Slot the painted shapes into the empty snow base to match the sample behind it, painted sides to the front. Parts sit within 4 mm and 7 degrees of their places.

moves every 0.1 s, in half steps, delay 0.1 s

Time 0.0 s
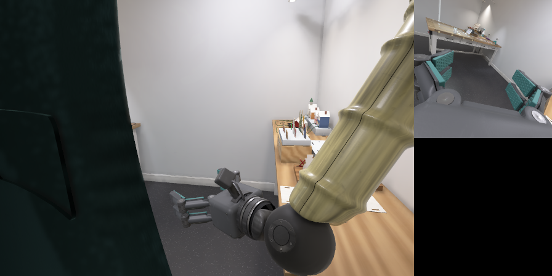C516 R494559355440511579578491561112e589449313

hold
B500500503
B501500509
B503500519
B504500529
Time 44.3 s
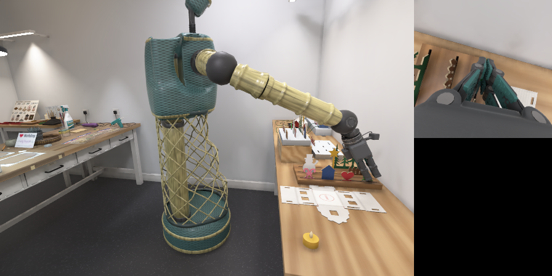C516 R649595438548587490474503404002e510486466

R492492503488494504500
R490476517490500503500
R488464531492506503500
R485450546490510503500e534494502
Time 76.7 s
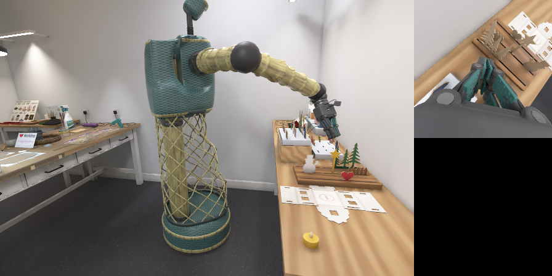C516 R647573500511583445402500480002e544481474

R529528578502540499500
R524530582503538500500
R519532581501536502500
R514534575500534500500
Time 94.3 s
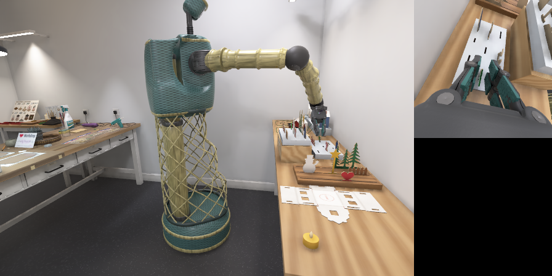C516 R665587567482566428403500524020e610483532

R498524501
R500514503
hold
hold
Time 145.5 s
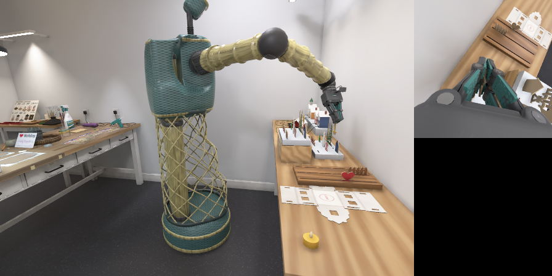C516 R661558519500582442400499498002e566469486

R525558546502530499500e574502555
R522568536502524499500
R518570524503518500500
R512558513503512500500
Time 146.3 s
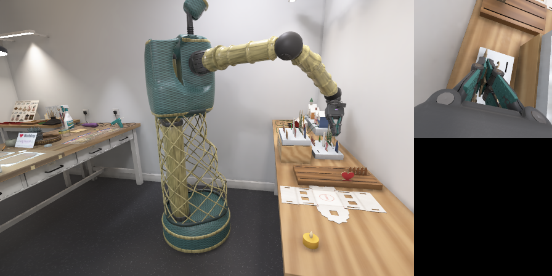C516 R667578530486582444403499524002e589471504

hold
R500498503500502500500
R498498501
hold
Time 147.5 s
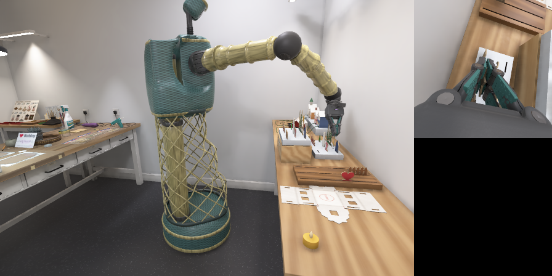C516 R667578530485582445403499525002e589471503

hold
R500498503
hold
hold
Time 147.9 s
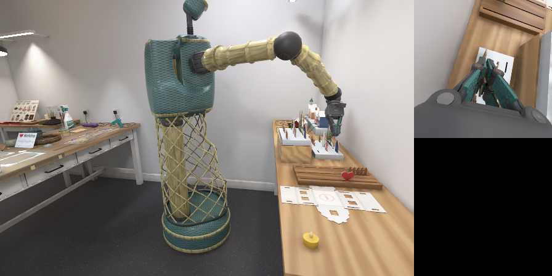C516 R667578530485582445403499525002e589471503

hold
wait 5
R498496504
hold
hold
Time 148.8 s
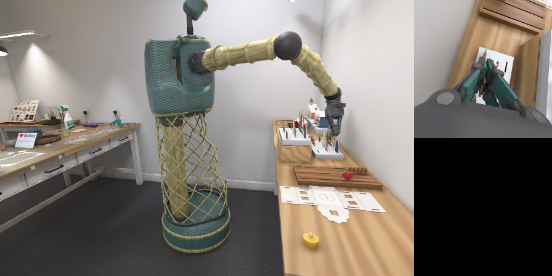C516 R667578530485582445403499525002e589471503

hold
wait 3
R497502500504500499500
R498506497508500497500
R498510497506500498500
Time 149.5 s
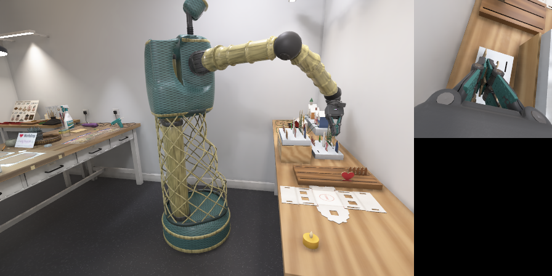C516 R667578530485583446403499525002e588471503

R498512501
R500514503
R500514503
R498512501
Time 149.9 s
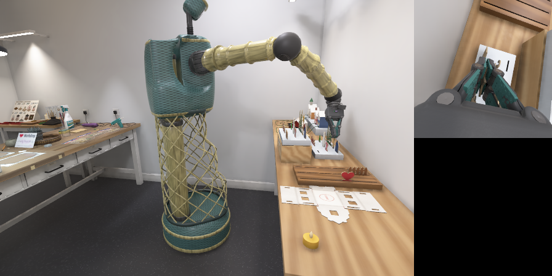C516 R667581530486584448403499525002e588472503

R498510501
R498506501
hold
hold
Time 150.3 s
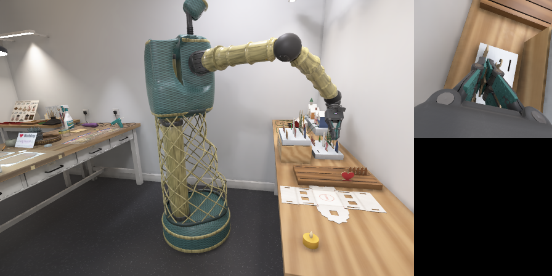C516 R667584530486584448403499525002e589473503

hold
hold
hold
hold
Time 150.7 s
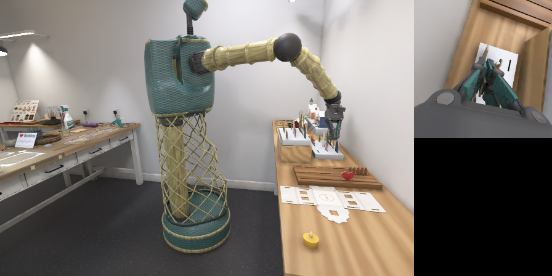C516 R667584530486584448403499525002e589473503

hold
hold
hold
hold
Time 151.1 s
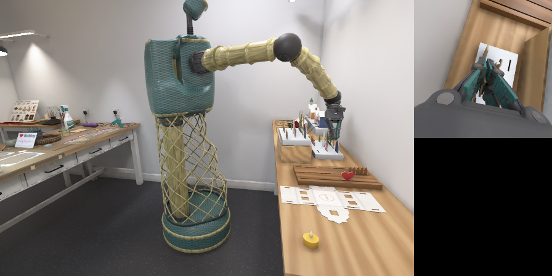C516 R667584530486584448403499525002e589473503

hold
R500500500500500500510
hold
hold
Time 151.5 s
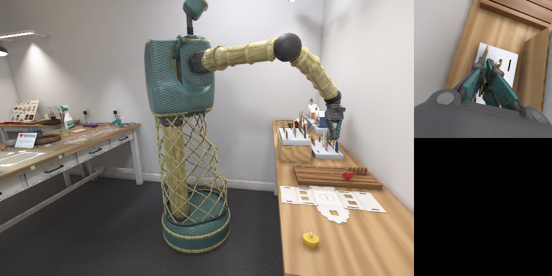C516 R667584530486584448403499524005e589473503

R500498503
R500494503
R498484501
R499468498500498500500
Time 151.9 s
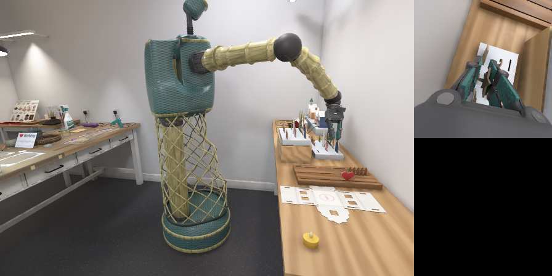C516 R667583530486584448403499524016e589473503

R498450494500496500500
R495438486500490500500
R492432476501484502500
R489438466501478502500
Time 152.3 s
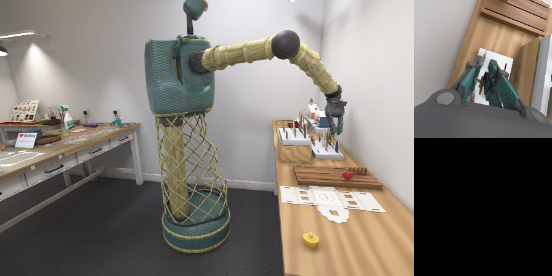C516 R666574528488584448402499521016e584470499

R488454457501474502500
R486474448501468502500
R486494445501466502500
R485508444503464500500
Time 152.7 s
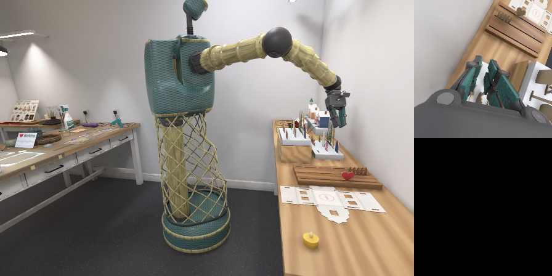C516 R664564518499585448400498498016e568470487

R484514442504464502500
R484514442501464502500
R485514444501464502500
R485514444503464500500
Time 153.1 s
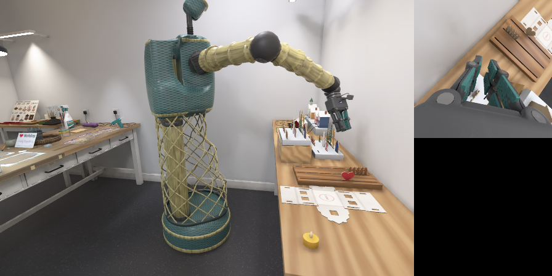C516 R661567506510586451403497474016e557475480

R485514444503464500500
R482514443503462500522
R484512445503462500500
R483512448503464500500
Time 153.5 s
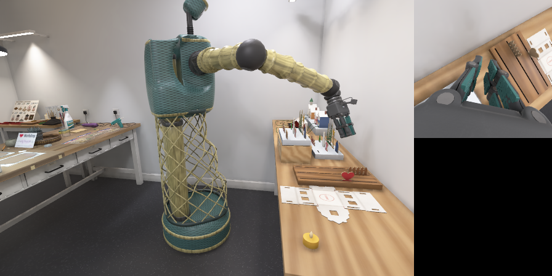C516 R658571492523588459416497446024e537484472

R483510448501464502500e435524484
R483512448501464502500e440520487
R482512449503464500500e444516489
R483510450503464500500e451514492
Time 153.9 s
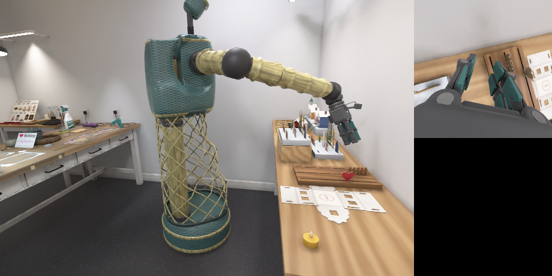C516 R656574480531589467432497427038e526488469

R480512450501464502500e458514494
R484512452503464500500e465514496
R482516453503464500500
R482520456500466500500
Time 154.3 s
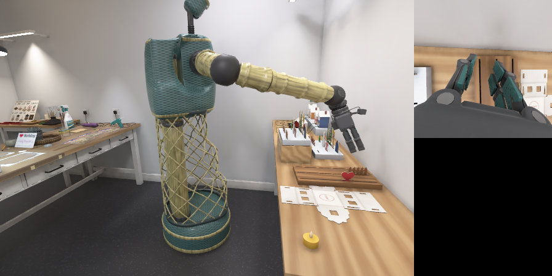C516 R653578466538590481457499410038e512492467

R485524464500472500500
R489524476503478500500
R490522487501484502500
R492518496
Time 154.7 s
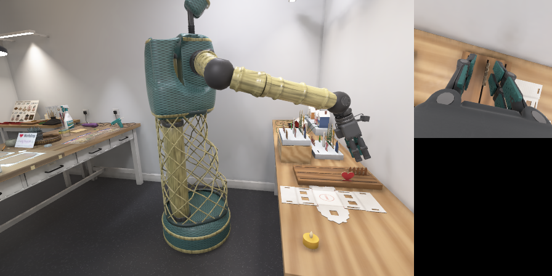C516 R651583458541591489474500403038e509493467

R495512506500496500500
R497508512
hold
hold
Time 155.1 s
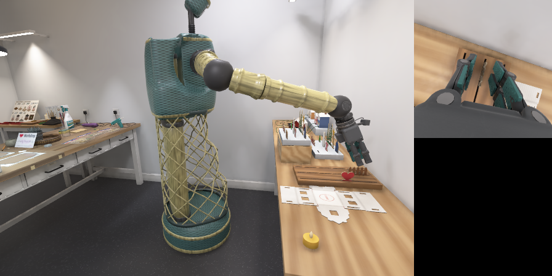C516 R650586455542590490478500403038e508493467

hold
hold
hold
hold
R496506515
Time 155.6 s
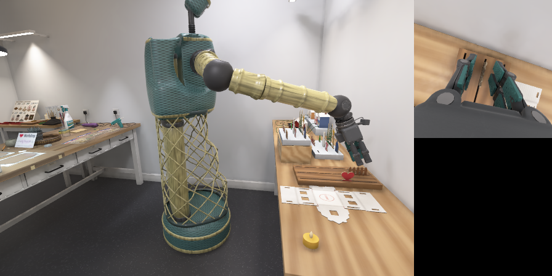C516 R650586456542590490478499403038e507493467

R496508518
R496510518
R496510518
hold
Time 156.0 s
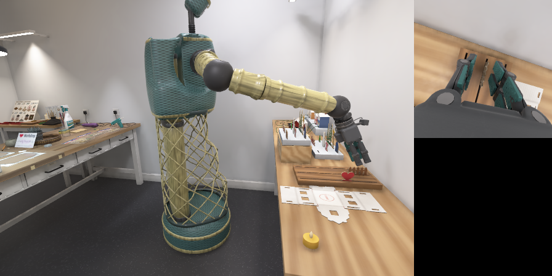C516 R650586457542590490478499403038e507493467

R497506512
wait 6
R495512504
R493522498502498503488
R492538496
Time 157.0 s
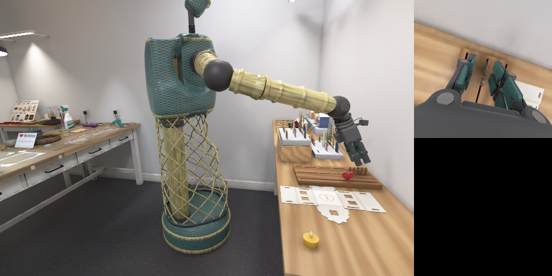C516 R650587457542590490478499403038e508493467

R493548498
R495544504
R494532509
R492520513
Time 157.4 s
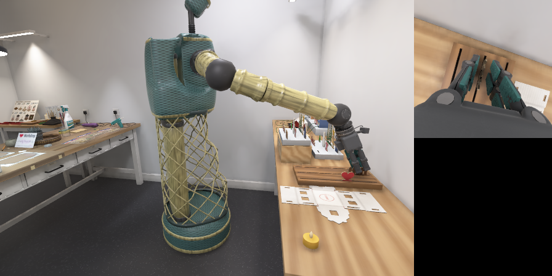C516 R649594454541591490478499402026e510493467

R494510515
hold
hold
R496508518501498502488
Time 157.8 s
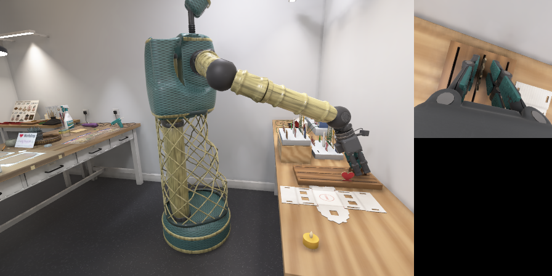C516 R649596453541590490478499403026e510493467

R494508519
R496506518502498503474
hold
R496508515
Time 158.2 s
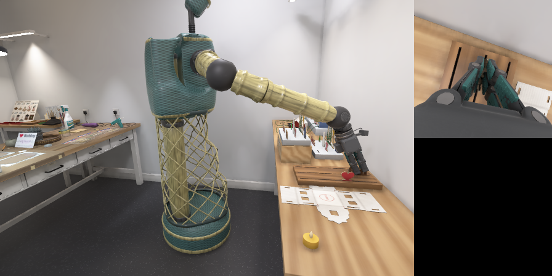C516 R649596454541591490478500403003e510493467

hold
R494508515501498502500
hold
hold
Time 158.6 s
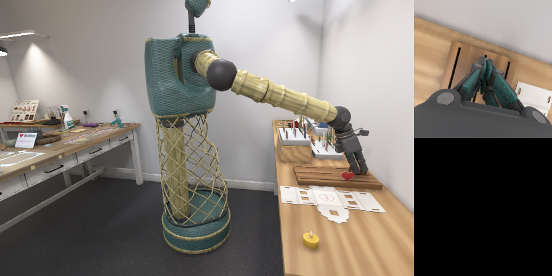C516 R649596454541591490477500403002e510493467

hold
hold
hold
R496496515
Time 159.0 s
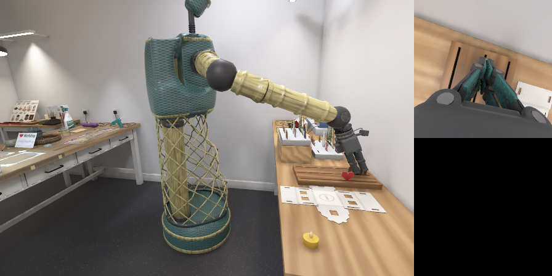C516 R649596454541591491477500403002e510493467

R495484516
R496472521501504502500
R494464529501510502500
R495460544501516502500
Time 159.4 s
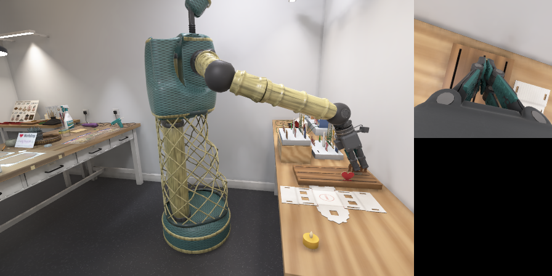C516 R649592454542590490476500403002e508494467

R495464554501524502500
R494474562502530503500
R495482566502534503500
R495488566502538503500
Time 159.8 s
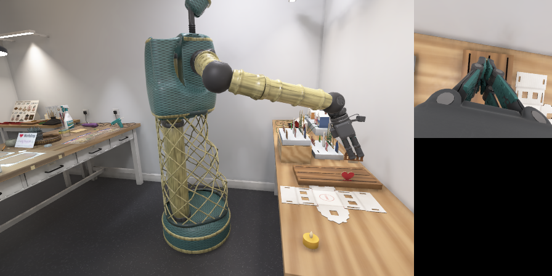C516 R648582463539590482459500409002e507494467

R495490566500538503500
R495492564500536503500
R494494562501536502500
R494492562501538502500
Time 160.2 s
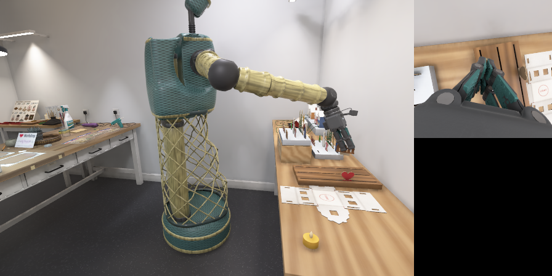C516 R647579476532590472435500424002e513493467

R495490564502538503500
R497492562502538503500
R497492560501538502500
R496492558501538502500
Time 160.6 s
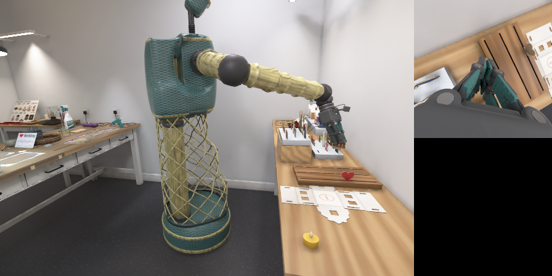C516 R645576488523591464416500446002e523489469

R494494559501538502500
R496498561501538502500
R496506558500538503500
R496516558500538503500
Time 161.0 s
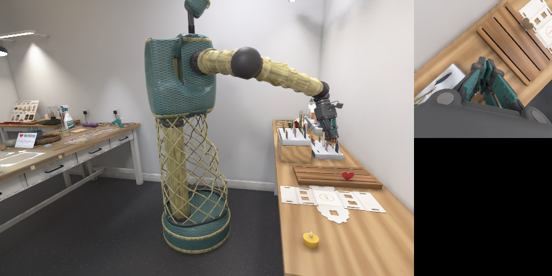C516 R644574501512590459404500472002e536484472

R496524558501538502500
R495532556503538500500
R495538554503536500500
R496542548501532502500
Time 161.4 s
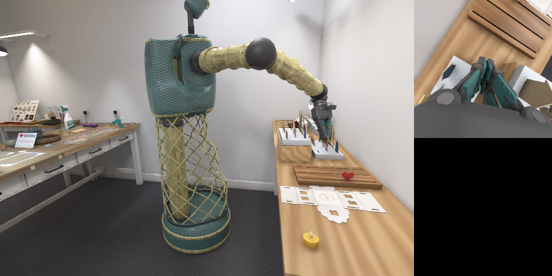C516 R643578514499590457400499501002e552477477

R497542540500528500500
R498540527500520500500e537500520
R498532514503512500500e521508512
R500522503503506500500
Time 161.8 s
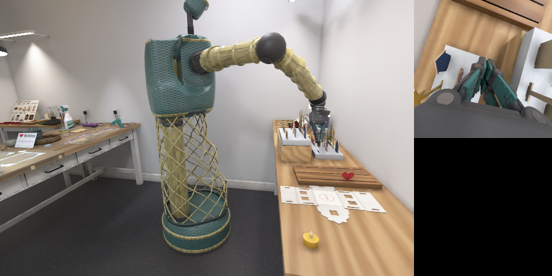C516 R642586523490590457402499521002e565474484

R501514494
R503510490
hold
hold
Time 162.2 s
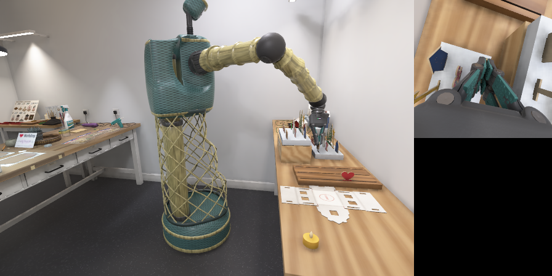C516 R642589523489590458403499524002e566475485

R498496507
hold
hold
R498494507
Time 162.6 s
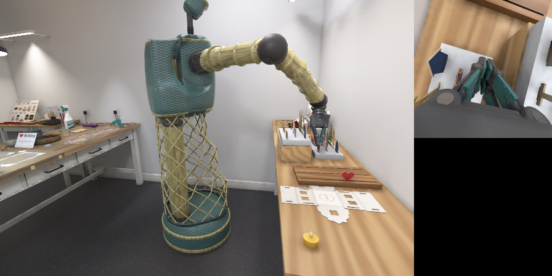C516 R642589523489590459403499524002e566475485

R498490504
R498490501
R497494500
hold
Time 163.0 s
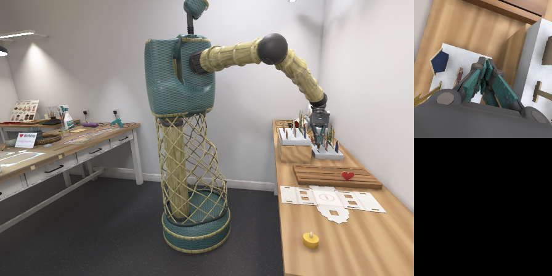C516 R642588523489590459403499524002e565474485

hold
hold
hold
R500502497
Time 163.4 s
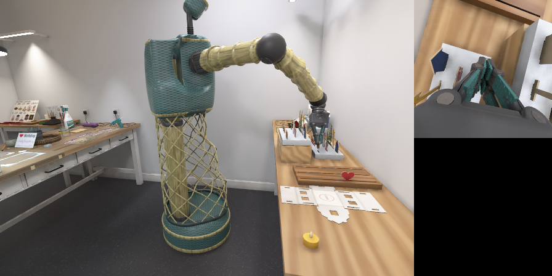C516 R642587523489590458403499524002e565475485

hold
hold
hold
hold
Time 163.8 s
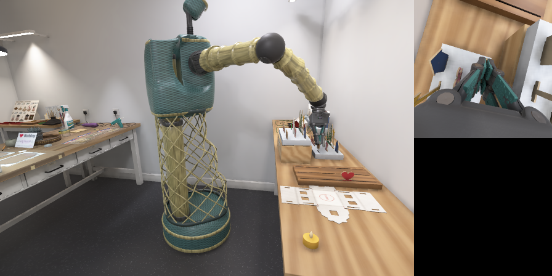C516 R642588523489590459403499524002e565475485

hold
hold
hold
hold
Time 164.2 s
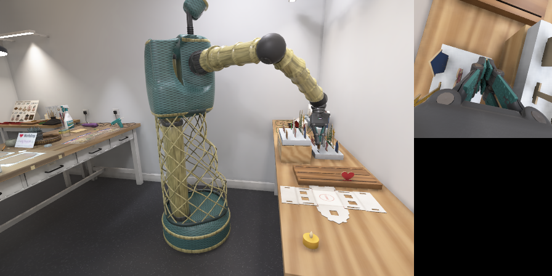C516 R642588523489590459403499524002e565475485

R500500500
hold
hold
R500500500
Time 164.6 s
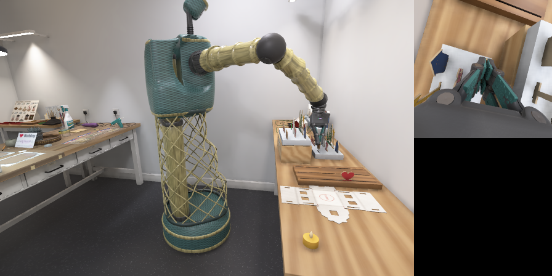C516 R642588523489590459403499524002e565475485

hold
hold
hold
hold
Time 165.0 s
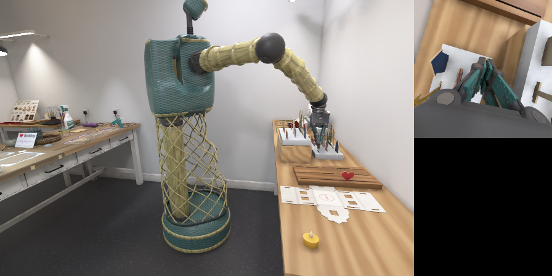C516 R642588523489590458403499524002e565475485

R499500498
R499500498
hold
hold
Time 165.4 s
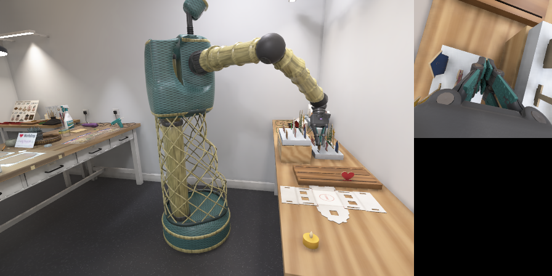C516 R642589522489590459403499524002e565475485

hold
R500508500
R500518500
R498520501
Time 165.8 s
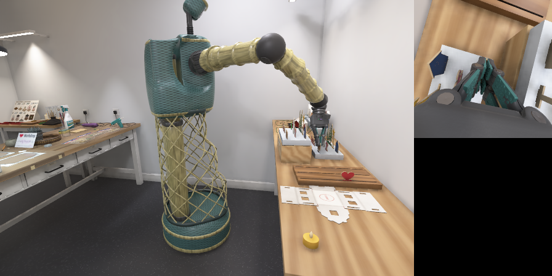C516 R642590522489590459403499524002e565475485

R498516501
R500514500
R499514498502500499500
R499508498
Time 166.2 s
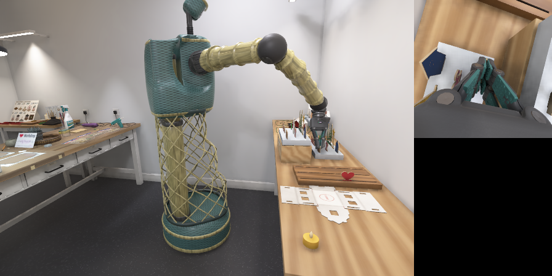C516 R642594522489590459403499524002e567475486

hold
R498502501
hold
hold
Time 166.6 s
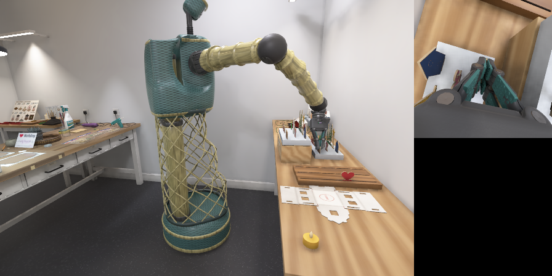C516 R642594522489590459403499524002e567475486

hold
R498498501500500500500
hold
hold
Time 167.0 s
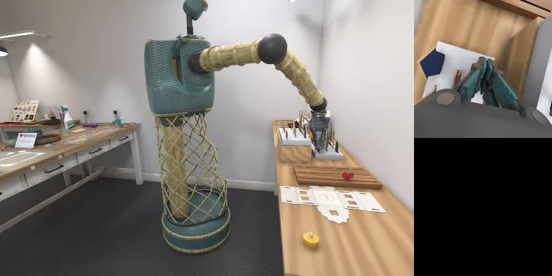C516 R642594522489590459403499524002e568475486

hold
R500498500500500500510
hold
hold
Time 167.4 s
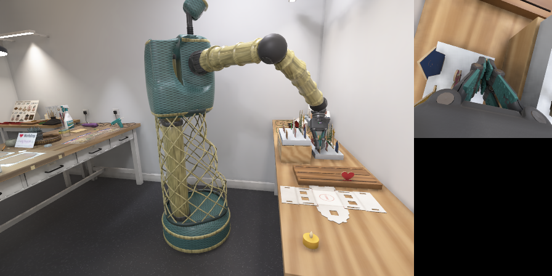C516 R642594522489590459403499524011e567475486

R500500503
R500498503
R498490501
R498480501
